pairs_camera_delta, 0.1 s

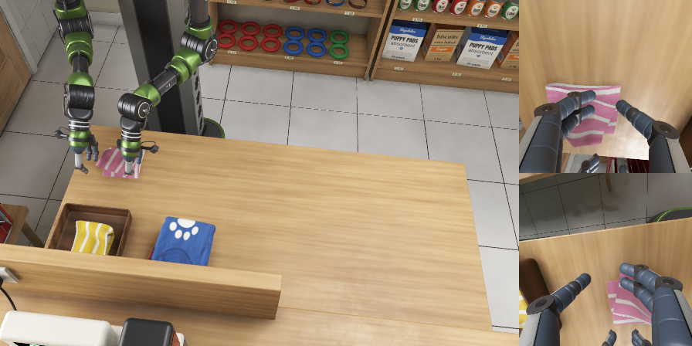R -566 -32 1564, -5 66 75, 13 -74 66, 40, tips 0 -29 145, 12 28 147, -12 28 147. L -420 -25 1578, -15 51 84, -12 84 -53, 29, tips 0 24 145, 12 -22 147, -12 -22 146. Base. Camera 1356, 4 -56 -83

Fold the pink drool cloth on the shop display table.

R: position x=+0 y=+0 z=+0 thumb thumb_x=+0 thumb_y=+0 thumb_z=+0 index index_x=+0 index_y=+0 index_z=+0 middle middle_x=+0 middle_y=+0 middle_z=+0 | L: position x=-1 y=+2 z=-1 thumb thumb_x=+0 thumb_y=+0 thumb_z=+0 index index_x=+0 index_y=+0 index_z=+0 middle middle_x=+0 middle_y=+0 middle_z=+0 | base forward=+0 left=+0 turn_left=+0.0
